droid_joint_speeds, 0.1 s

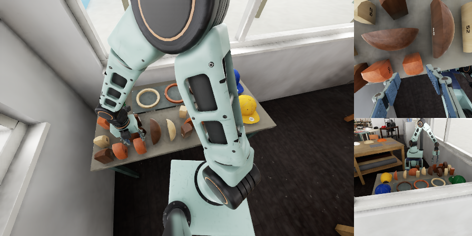R joints -39 29 29 121 -22 36 63, 216 367 143, 0 1 -100, 34 -94 -1, 64. Torso joints 410. Base. Camera -11 137 732, 53 2 -85, 4 -100 0

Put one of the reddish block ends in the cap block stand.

[-0.23, 0.30, -0.27, 0.01, -0.22, -0.29, 0.23, 0.54, 0.000, 0.000, 0.000, 0.00]
